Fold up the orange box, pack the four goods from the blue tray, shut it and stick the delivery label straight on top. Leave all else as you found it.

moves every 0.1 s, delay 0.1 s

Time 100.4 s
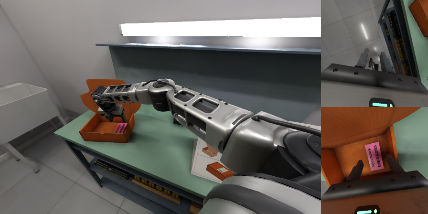C534 R440604367502595532600500493068e508537327 L401567255480594527580500559034e386517173 E463534

R548488497510505496500e541479518
R554490500510505496500e544481515
R559492503509505496500e546485512
R561493507508505496500e547487508
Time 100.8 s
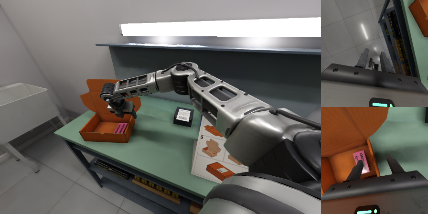C534 R462598366511589545599496485068e528530334 L401567255480594527580500559034e386517173 E463534

R561493510507504496500
R560494511506504497500
R559495513505503497500
R558496516504503497500
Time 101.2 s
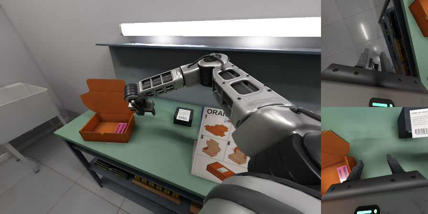C535 R489595370517583553597493479068e550526335 L401566255480594527580500559034e386517173 E463534

R558497517503502498500
R557497518502501499500
R557498518501501499500
R556498519500501499500
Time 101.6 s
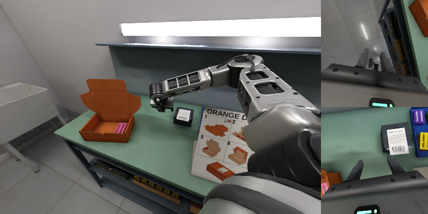C535 R514593378520580556597492476068e572528329 L401566255480594527580500559034e386517173 E463534

R556499519
R556500519499500499500
R556502517498500499500
R556503516497499500500
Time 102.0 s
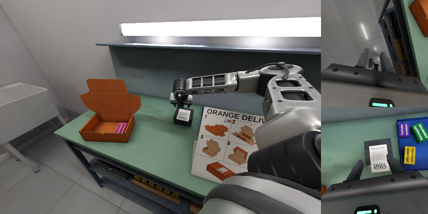C535 R539593386522581555597491476068e590533319 L401567255480594527580500559034e386517173 E463534

R557504515496499500500
R557507514496498500500
R556509512495497501500
R556512509493497501500
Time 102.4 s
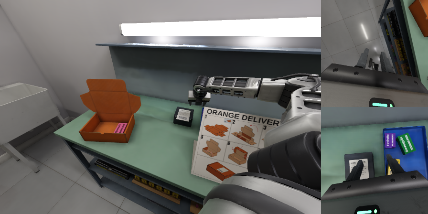C535 R564596392520584550597490479068e600538309 L401567255480594527580500559034e386517173 E463534

R556515506492497501500
R555517504491496502500
R554520501490495502500
R553524498489494502500
